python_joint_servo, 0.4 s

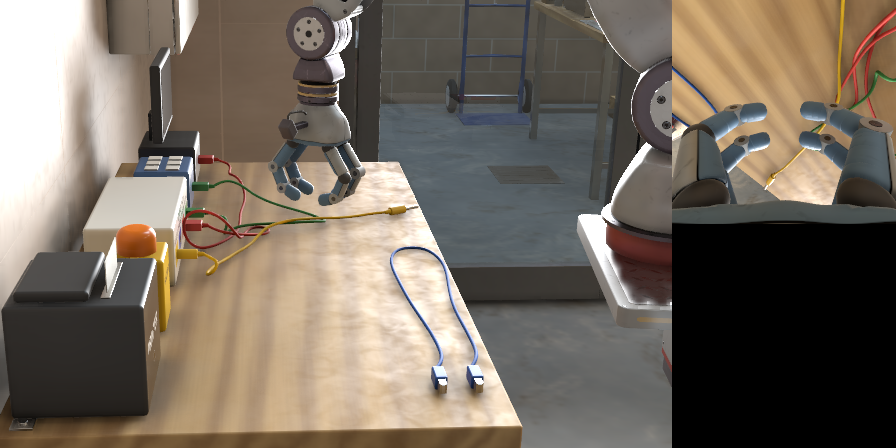R joints 15 31 114 3 35 8, 778 -122 71, 1 2 -100, 90 -43 0, 32, tips 18 -24 131, 18 24 131, -18 24 130, -18 -24 130. Torso joints 387. Base. Camera 635 1332 536, 7 -94 -32, -100 -8 1
arm.servo_j([0.259, 0.545, 1.990, 0.047, 0.603, 0.143])
arm.gripper.move(0.032)
arm.move_thumb(0.018, -0.024, 0.131)
arm.move_index(0.018, 0.024, 0.131)
arm.move_middle(-0.018, 0.024, 0.130)
arm.move_ring(-0.018, -0.024, 0.130)
torso.move(0.387)
base.move(0.000, 0.000, 0.000)

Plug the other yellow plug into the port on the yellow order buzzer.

arm.servo_j([0.354, 0.539, 2.007, 0.022, 0.586, 0.690])
arm.gripper.move(0.033)
arm.move_thumb(0.018, -0.024, 0.130)
arm.move_index(0.018, 0.025, 0.131)
arm.move_middle(-0.018, 0.025, 0.131)
